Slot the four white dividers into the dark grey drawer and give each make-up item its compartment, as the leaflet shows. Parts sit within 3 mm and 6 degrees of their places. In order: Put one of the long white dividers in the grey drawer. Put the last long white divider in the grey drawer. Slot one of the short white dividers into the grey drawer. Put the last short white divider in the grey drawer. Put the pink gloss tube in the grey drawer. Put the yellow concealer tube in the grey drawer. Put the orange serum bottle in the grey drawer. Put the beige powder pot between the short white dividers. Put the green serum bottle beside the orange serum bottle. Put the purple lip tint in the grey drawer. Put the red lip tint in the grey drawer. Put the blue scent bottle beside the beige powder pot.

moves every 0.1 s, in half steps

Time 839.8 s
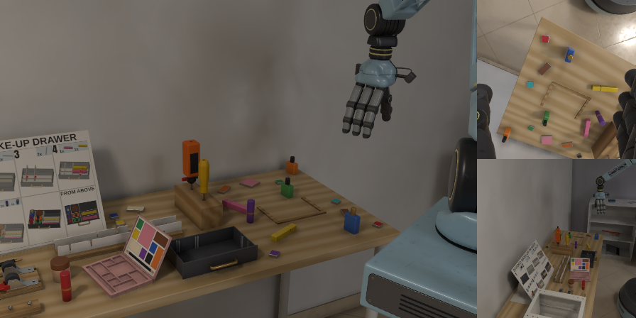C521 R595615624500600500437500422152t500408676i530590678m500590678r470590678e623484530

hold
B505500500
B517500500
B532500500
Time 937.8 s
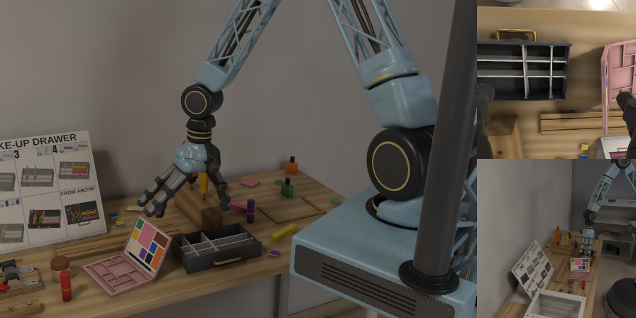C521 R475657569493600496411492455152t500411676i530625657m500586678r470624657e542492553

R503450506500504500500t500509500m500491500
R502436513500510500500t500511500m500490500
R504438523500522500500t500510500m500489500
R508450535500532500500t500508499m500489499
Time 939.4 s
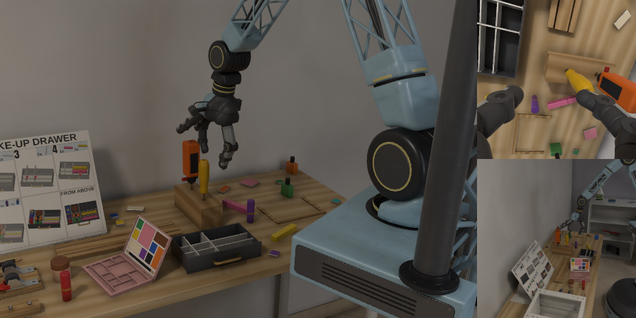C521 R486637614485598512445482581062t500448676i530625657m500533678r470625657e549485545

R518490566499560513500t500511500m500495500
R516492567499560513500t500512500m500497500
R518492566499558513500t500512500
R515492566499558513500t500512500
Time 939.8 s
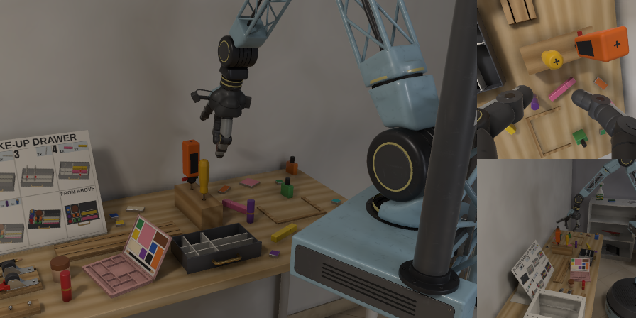C521 R489635627483597517482480596047t500459676i530625657m500529678r470625657e547487547

R516490565498558514500t500501499m500497499e496508516
R515490566496558516500t500504499i500498502m500492498r500497503
R518492566496558516500t500503499i500499500m500500501r500501500
R515494563498556517500t500505500m500502501
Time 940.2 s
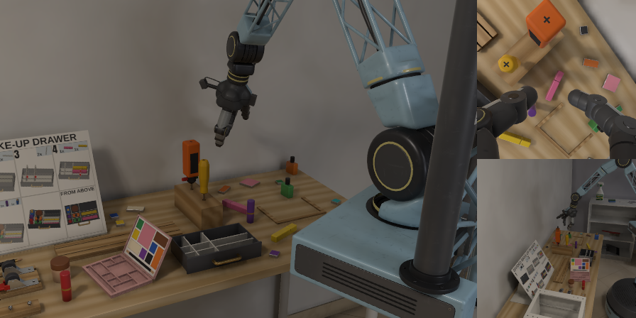C521 R492633643481595523532484593037t500465675i530622659m500526678r470624657e546489550

R512502558499550516500t500504500i500501499r500501499
R515516552498544514500t500501500m500499499
R511540541498536511500t500504499i500502498m500492497r500498502
R508556529499526510500t500502500i500505496m500501500r500501499
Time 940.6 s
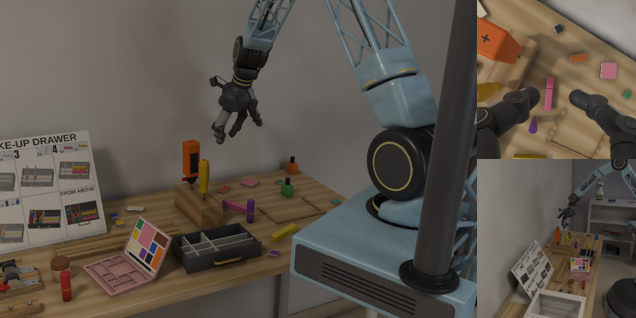C521 R495638653479594527560491579032t500468675i530621661m500524677r470623659e543493556

R503572517500516506500
R503580508500508503500
R500584503i500503497r500502498
R500584500
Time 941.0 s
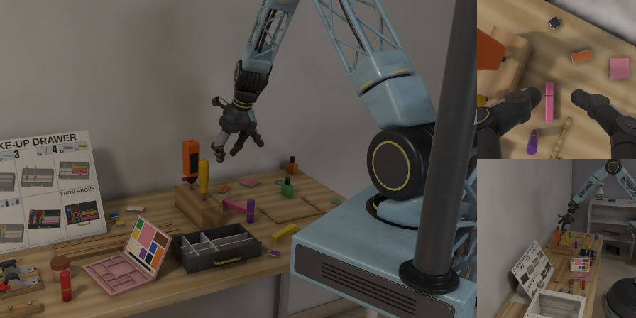C521 R495656655479594527565493576036t500469675i530623658m500528678r470623659e541502566

R501584499
R500580497i500503497r500503497
R501572499
R500562500
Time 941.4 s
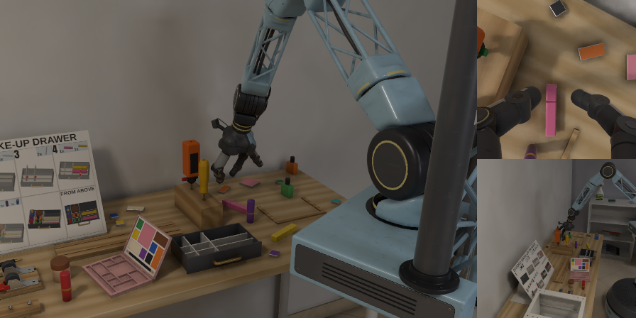C521 R495672655479594527565492576036t500469675i530622659m500528678r470623659e539511576

R500550500
R499538499
R500524500
R500514500
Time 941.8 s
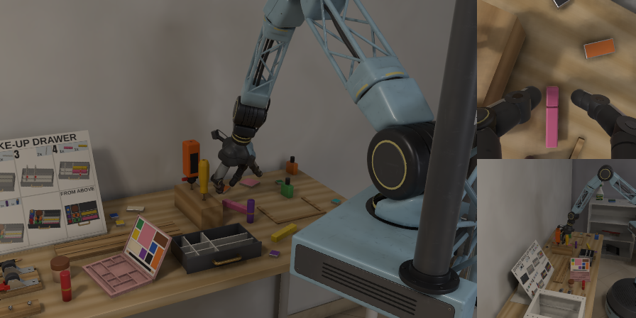C521 R495679655479594528565492576036t500469675i530622659m500528678r470622659e539517581

R500506500
hold
hold
R497512500
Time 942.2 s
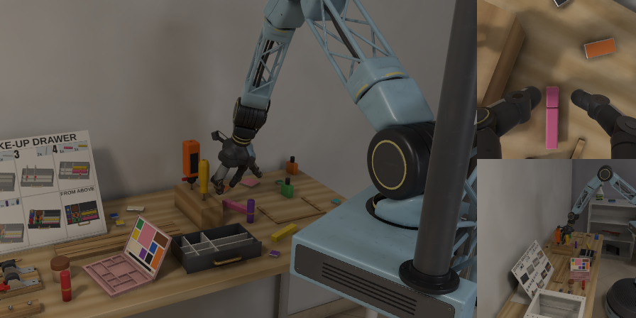C521 R495680655479594528565492576036t500469675i530622659m500528678r470622659e539517581

R496526499
R496534499
R497534500t500501500i500503497m500499500r500502498
R497530500t500504500m500495500
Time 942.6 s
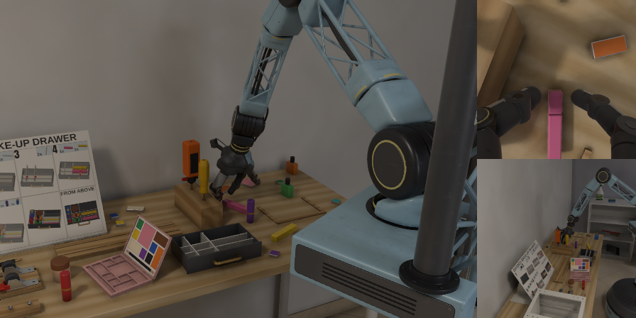C521 R494687654479594528565492576035t500470675i530622659m500528678r470622659e538522585

R500528500t500508500m500492500
R500520500t500510500i500503497m500489500
R501514499t500511500m500488500
Rt500501500m500498499
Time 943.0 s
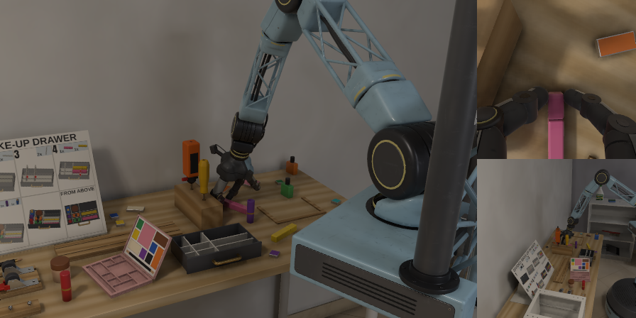C521 R494691654479594528565492576016t500479676i530621660m500518679r470621660e538525587

Rt500502499i500502498m500495498r500501499
R500500500t500505498i500497502m500490496r500497502
Ri500494505r500493506
R500496500t500506498i500493506r500492506
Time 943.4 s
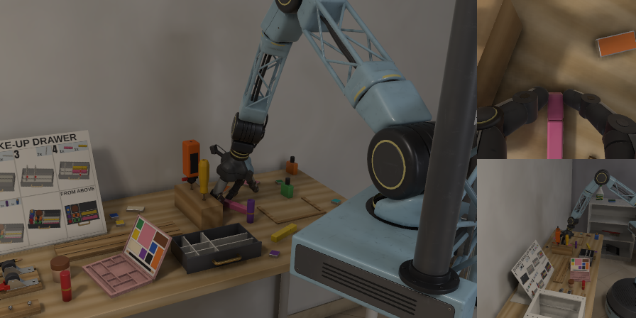C521 R494691654479594528565492576016t500478675i530614666m500517678r470615665e538525587

R500482500t500506498i500495504r500494504
R500460500i500495503r500495503
R500430500r500494504
R500406500i500497502r500493504
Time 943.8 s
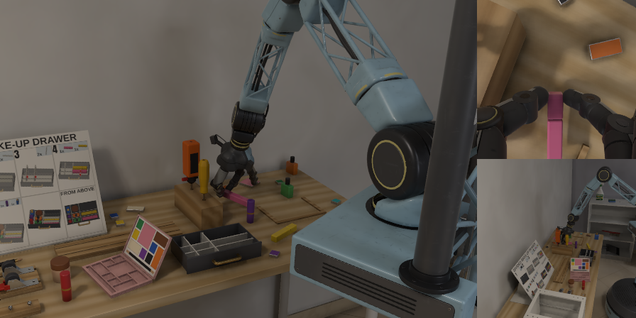C521 R494680655478594528565492576016t500478675i530605672m500517678r470608670e539519583

R500388500r500493504
R499380499
R500376500i500503498r500495502
R500378500500500497500
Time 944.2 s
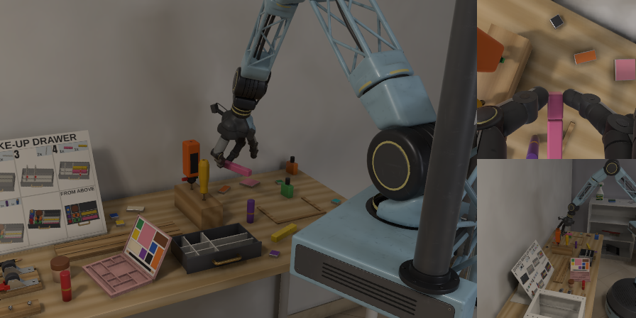C521 R494655654478593528565492576016t500478675i530606672m500517678r470601674e540504568

R501384496500494494500r500495502
R501394490504484490500r500495502
R505416480505468483500
R506440470508456474500
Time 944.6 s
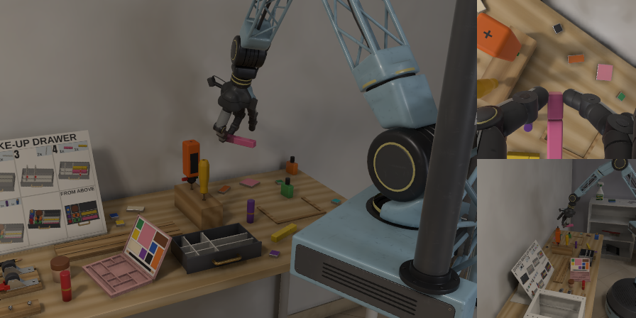C521 R495636652481594528554486583016t500478675i530605672m500517678r470596676e541493554

R507468463507444469500
R506486456507438466500
R508494456507434463500e496488472
R507496454504434463500
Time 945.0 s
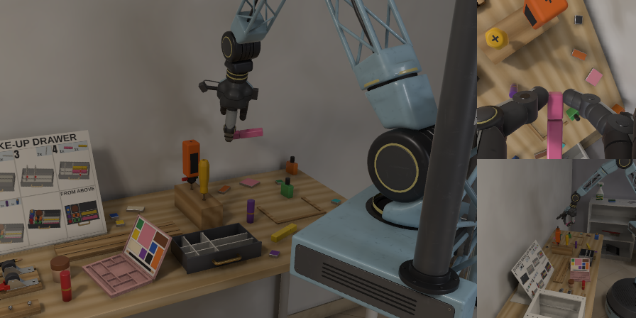C521 R497631642493596528501472596016t500478675i530605672m500517678r470595676e540489546

R507496454502434463500
R506498456500436465500
R507498454497436465500
R508496456496436463500
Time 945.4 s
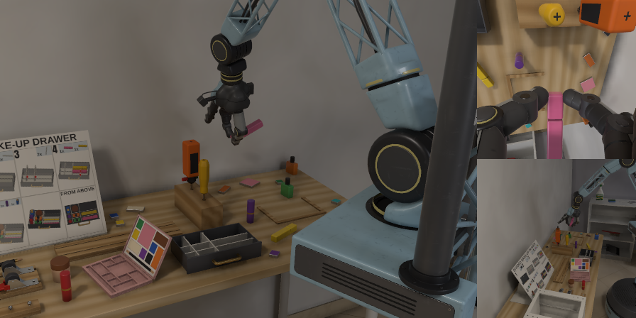C521 R499631632505596527450479584016t500478675i530605672m500517678r470595676e540487541

R510496457495436465500
R507498454492434465500
R507496454490436464500
R507496457489436465500
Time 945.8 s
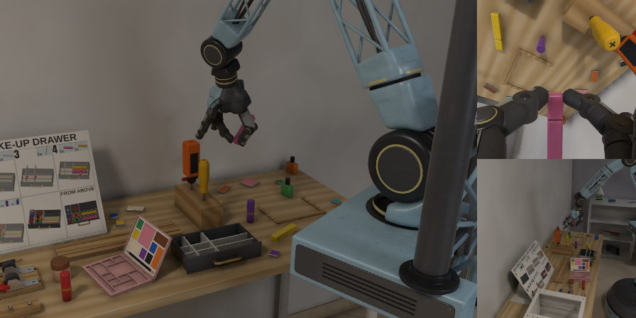C521 R501630624515595527416497555016t500478675i530605672m500517678r470595676e540485537

R506496456486436465500
R508496456485438464500
R508496456482438464500
R507498454480438465500
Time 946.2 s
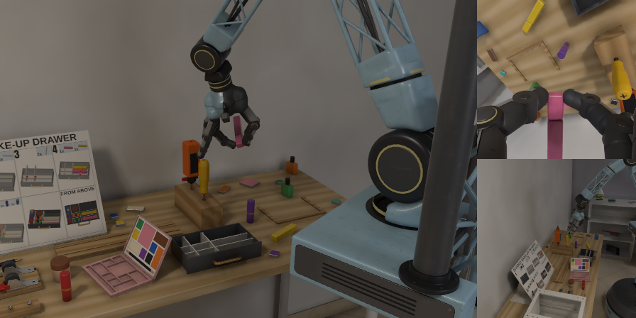C521 R503629614528592527404528503016t500478675i530605672m500517678r470595676e540484535

R508498456478438465500
R508498456476440464500
R506498456475440465500
R506498456473440467500
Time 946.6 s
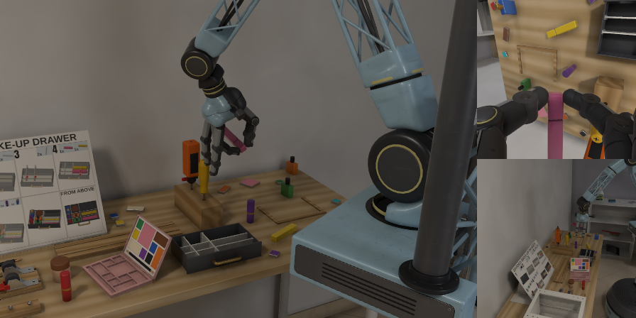C521 R504628604539588526424547455016t500478675i530605672m500517678r470595676e540484534

R508496456471442467500
R508498456469442466500
R508498456466444466500
R508498456466444466500
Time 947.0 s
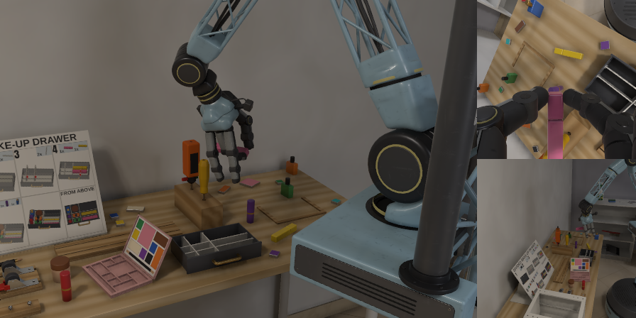C521 R507628594549583525464546419016t500478675i530605672m500517678r470595676e539485534

R508496456463446466500
R508498456462446465500
R508498456461448466500
R508502456459450467500
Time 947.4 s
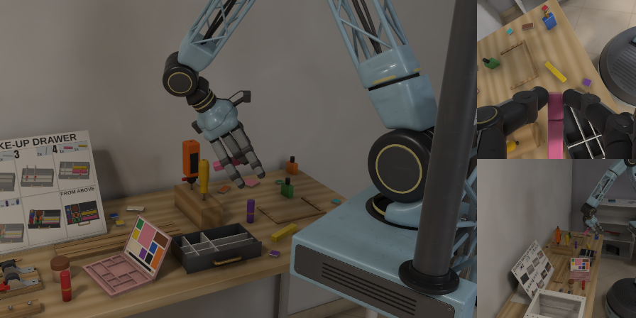C521 R509627585559577525510524403016t500478675i530605672m500517678r470595676e537486536

R508516459459454470500
R506536464464460474500
R503562476472472480500
R502582483483482486500
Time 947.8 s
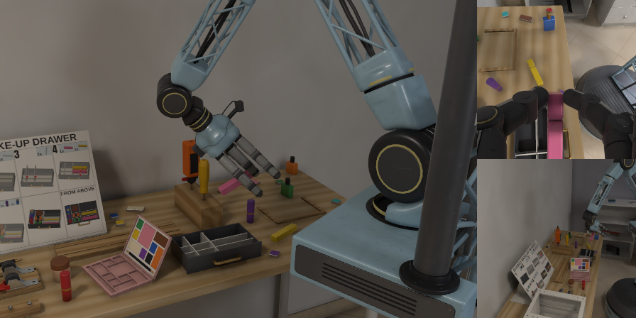C521 R510634578565572524536499407016t500478675i530605672m500517678r470595676e530491541

R503594491491492495500
R501596496
R501592499500500500500
R499584501500498500500
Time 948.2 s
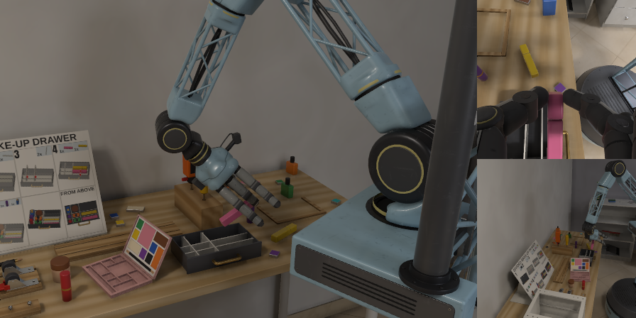C521 R510657577567570524539494408016t500478675i530605672m500517678r470595676e518504549

R499570499
R500552500
R500534500e488524519
R500520500e495514514
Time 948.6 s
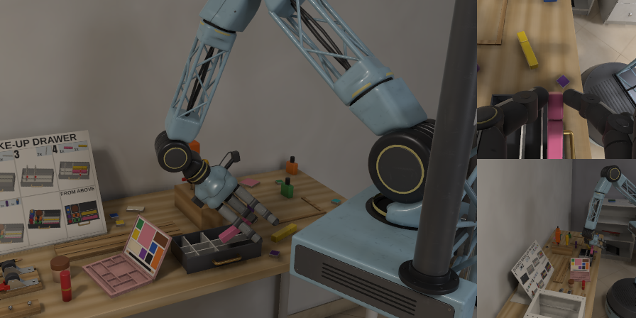C521 R510667577567570524540494408016t500478675i530605672m500517678r470595676e511512554

R503510500
hold
hold
hold
R500514503497500503500
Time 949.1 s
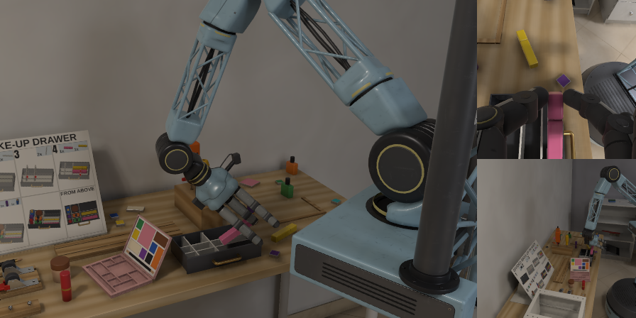C521 R510668577567571524540494408016t500478675i530605672m500517678r470595676e511513555

R503530506497500506500
R503542506
R501544501
R500536500
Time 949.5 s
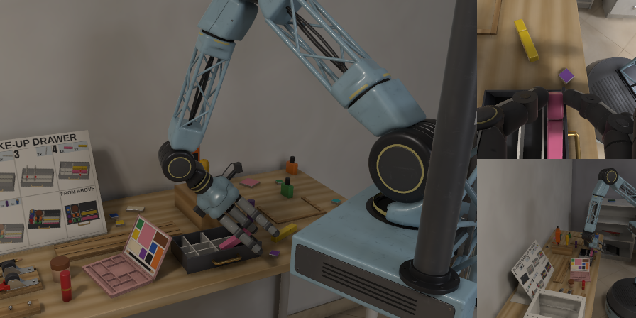C521 R511675578565572523540494408016t500478675i530605672m500517678r470595676e508518558

R500526500
R499520499
R497516497
R494510497
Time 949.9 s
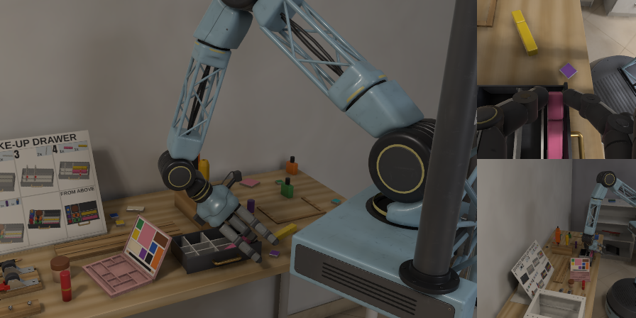C521 R510681578565572523540494409016t500478675i530605672m500517678r470595676e506522559

R494504497
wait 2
R499500499
hold
Rt500505498i500502499m500494498
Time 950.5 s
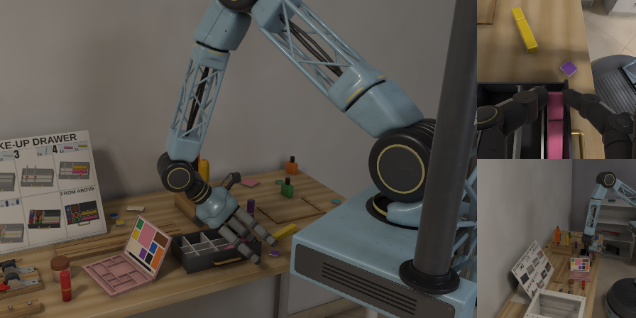C521 R510681578565573523540494409016t500478675i530605672m500517678r470595676e505522559

Rt500502499i500501500m500498499
Rt500499500m500501500
hold
Rt500499500
Rt500498500m500501500
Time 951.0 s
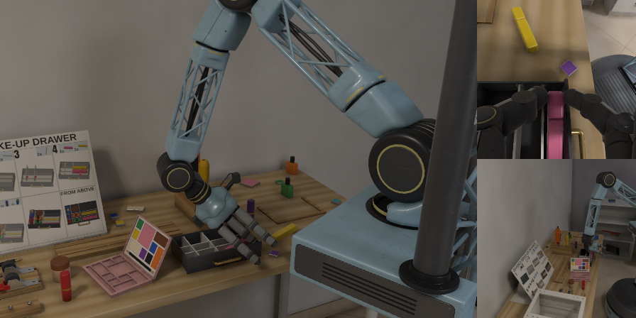C521 R510681577565573523540494409019t500477675i530605672m500519678r470595676e505522559

Rt500497500m500502500
hold
R500500500i500506496m500503500r500508496
Ri500512491r500516491
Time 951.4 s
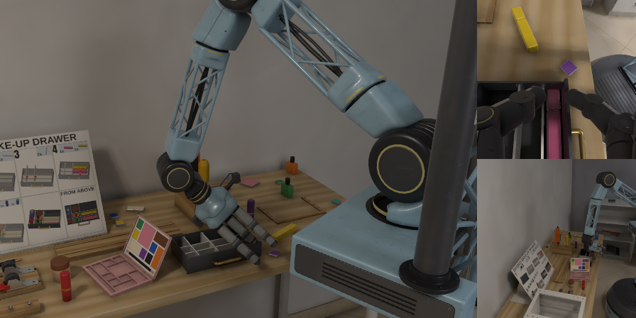C521 R510681577565573523540494409024t500475675i530607671m500521678r470598674e505522559

Ri500509493m500502500r500517491
Ri500513490r500516490
Ri500512491r500513491
Ri500510492r500512491
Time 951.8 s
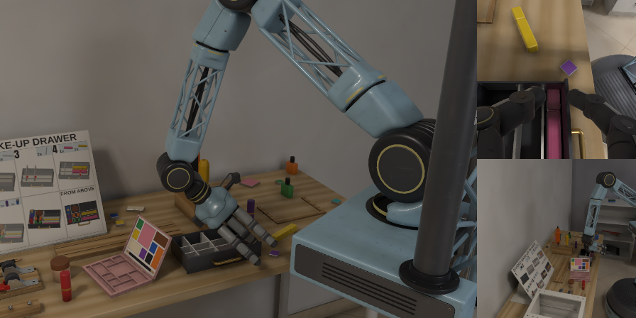C521 R510681577565573523540494409025t500474675i530619662m500523678r470618663e505522559

hold
R500498500i500505496r500505496
R503486503499500501500
R509474508497498503500
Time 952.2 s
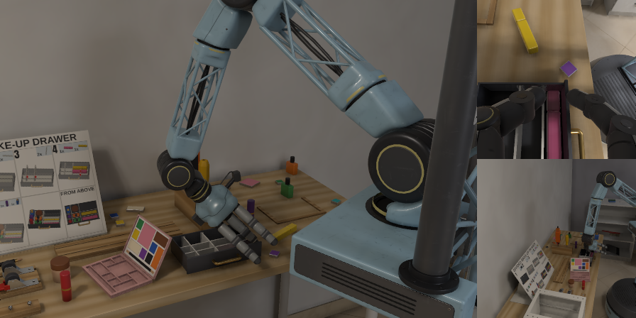C521 R510679578564573523540493409025t500474675i530623659m500523678r470624657e506521559

R523474525492494509500i500503497
R540484540486490512500t500498500m500502500
R556490555481488518500t500495500i500501499m500506500e574454523
R563490562480486522500e590452527
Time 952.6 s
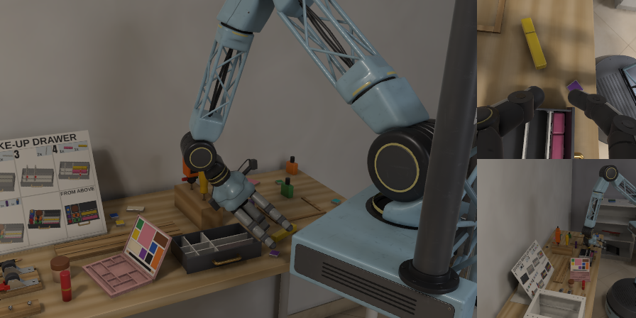C521 R519676587555582519548488413031t500472676i530625657m500526678r470624657e518513562

R563488564480484522500m500504500
R560490562481484520500
R556490558484484520500
R553490555487484520500
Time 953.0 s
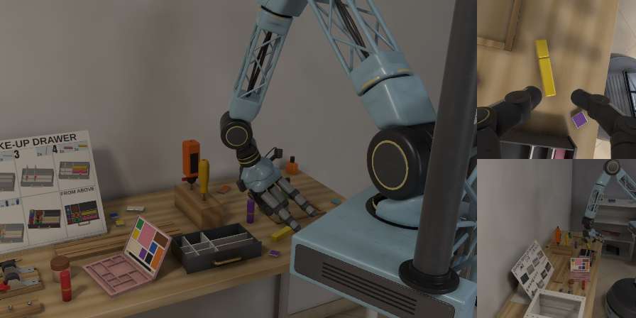C521 R531674600540591513560485421036t500470676i530625657m500528678r470624657e539505569

R553492552488486519500
R550492549488486519500
R547494547488486519500
R545496545489486517500
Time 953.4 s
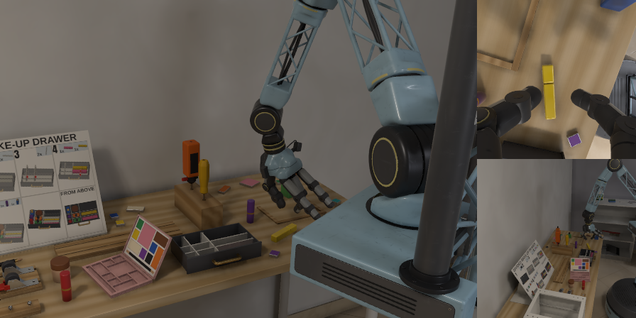C521 R541673610526596508570487430036t500470676i530625657m500528678r470624657e558501574

R540508540492490514500
R526526525495494509500
R512534511497496506500
R502528504
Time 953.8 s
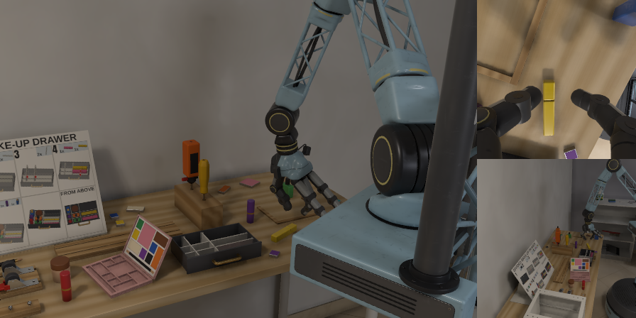C521 R545678615520598505574489434036t500470676i530625657m500528678r470624657e568504580

R501516501
hold
R500502500
hold
hold
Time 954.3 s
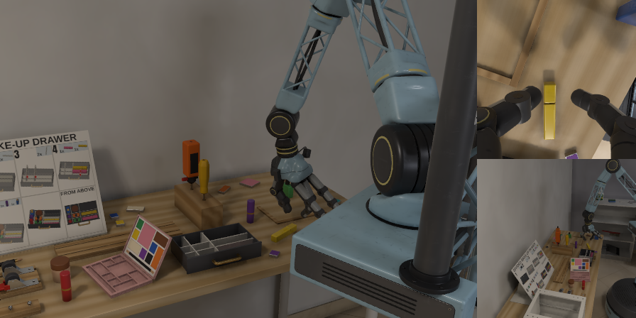C521 R545680615519598506574489434036t500470676i530625657m500528678r470624657e567506581

R497514500
R494528503
R493534504
R496534504t500501500m500498500
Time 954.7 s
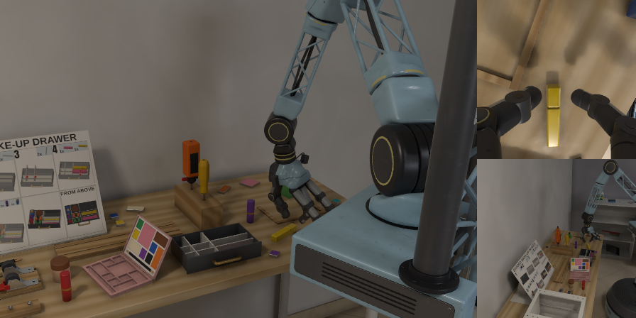C521 R544685615520598506574489434036t500470676i530625657m500528678r470624657e565509584

R499532501t500504500m500494500
R499530501t500508500m500491500
R500522500t500511500m500489500
R500512500t500511500m500489500
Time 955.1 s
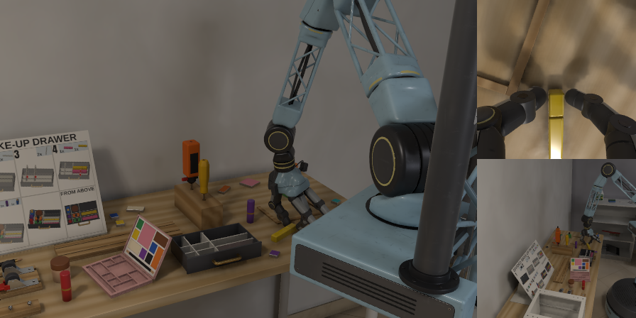C521 R544691616520598506574489433019t500477676i530625657m500519678r470624657e561514587

R500506500t500509500m500494500
Rt500500499m500497499
R501502499t500501499i500496503m500492496r500498501
Rt500504498i500493506m500487494r500494505
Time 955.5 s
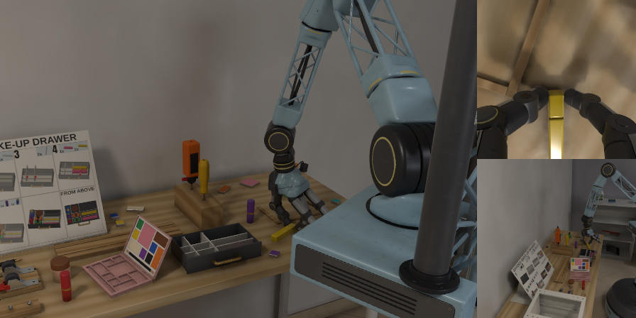C521 R544691616519598506574489433016t500479675i530623658m500518678r470623659e561514587

R500498497i500493506m500488495r500492507
R499482499t500506498i500492506r500492506
R499460499i500492506r500492506
R491432492500502497500i500492506r500492506
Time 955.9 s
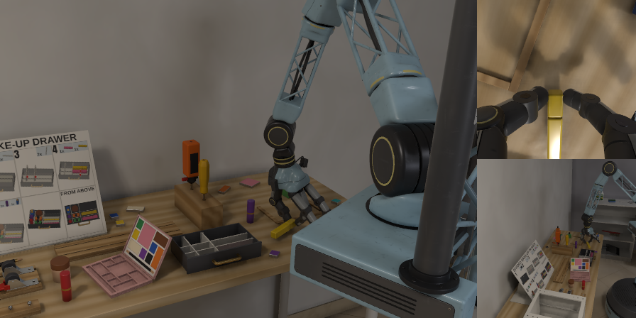C521 R544685615520598506574489433015t500478676i530614666m500517678r470613666e563511585

R478414482503506494500i500492505m500490497r500492505
R452418463505514489500i500492505r500492505
R432436447508520486500i500492505r500493504
R416460435511524480500i500492505r500493504e441492469
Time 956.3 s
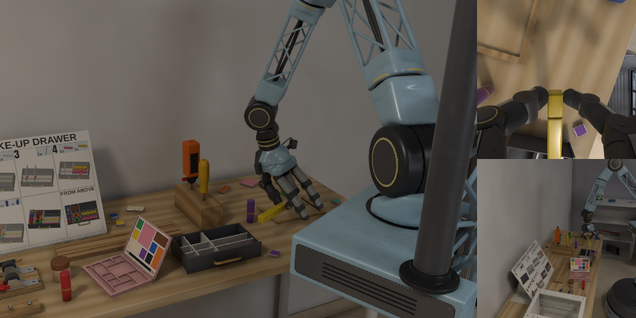C521 R533670607529595508565487425015t500478676i530605672m500517678r470605672e558501573

R410476429512526478500i500492504r500493504e450518500
R413484432513526480500e438526505
R416488435515524481500e419522490
R426490442515520484500i500496502r500498501
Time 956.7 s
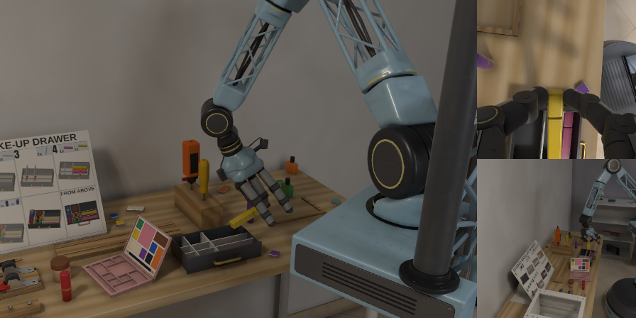C521 R518666594542590511550487414015t500478676i530598675m500517678r470599675e545504571

R440492453512516487500
R458498466508512491500
R470508477504508493500
R481514488
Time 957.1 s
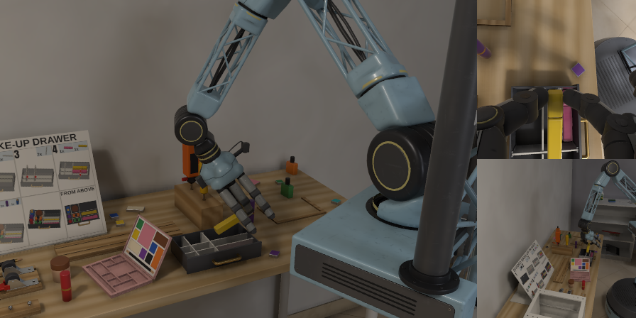C521 R507666586551585513540490409015t500478676i530595677m500517678r470598675e532508568

R496518496
R501512499500500500500
R500504500
hold
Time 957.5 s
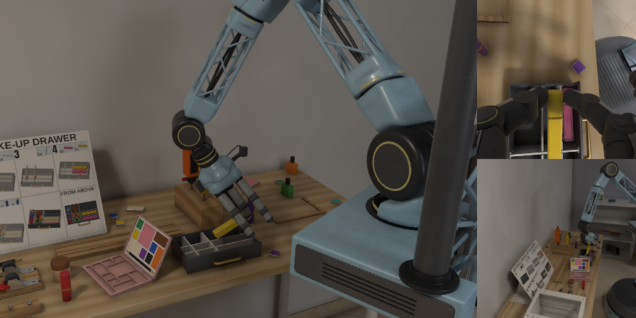C521 R507668585551585513540490409015t500478676i530594677m500517678r470598675e530510569

hold
R504514501503500503500
R508528500504500507500
R507540498
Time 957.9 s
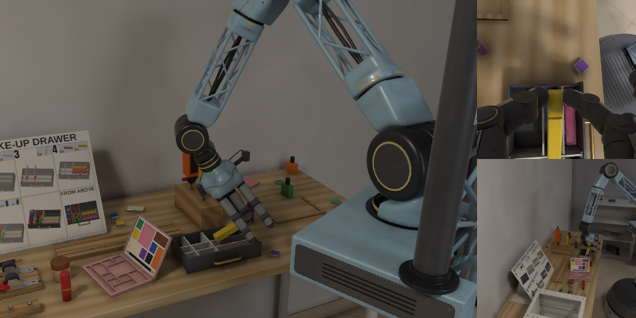C521 R508672586549586514540493409015t500478676i530594677m500517678r470598675e529511569

R503544500
R499538501
R499528501
R500520497501498501500
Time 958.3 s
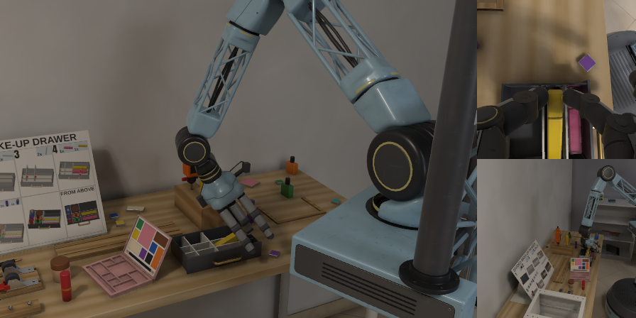C521 R508680586548586514540493409015t500478676i530594677m500517678r470598675e526516572

R497518497
R494512497
R494506497
hold
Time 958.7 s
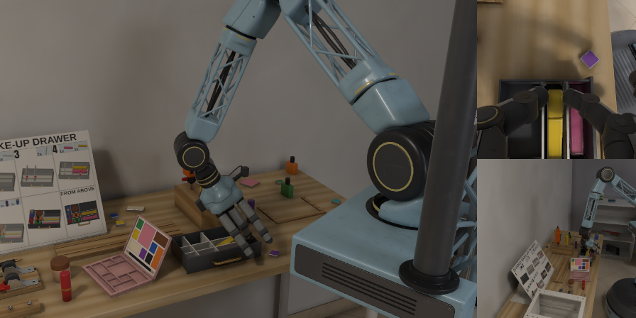C521 R507682585548586515541493409015t500478676i530594677m500517678r470598675e523518572

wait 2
Rt500503499m500495498
Rt500499500m500499500
Rm500501500
Rt500499500
Rt500499500m500501500
Rt500499500m500501500
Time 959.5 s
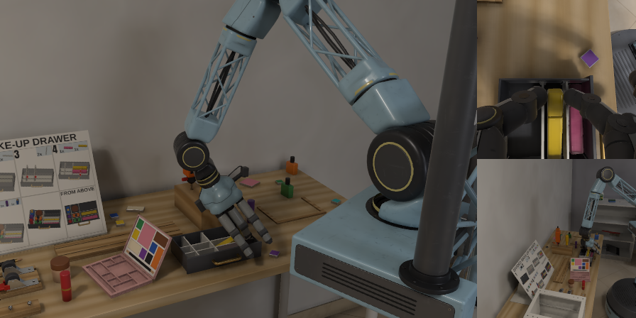C521 R507682585548586515541493409019t500477676i530594677m500519679r470598675e523518572

Rt500496500m500504500
Rt500497500m500503500
Rt500498500i500510495m500504500r500509495
Ri500517491r500516490
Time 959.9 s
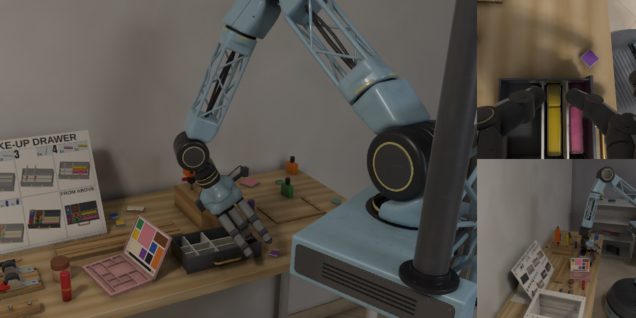C521 R507682585548586515541493409025t500474676i530596676m500522679r470599675e523518572

Rt500501500i500523486r500520487
Ri500519487
Rr500512491
Ri500508493r500507494
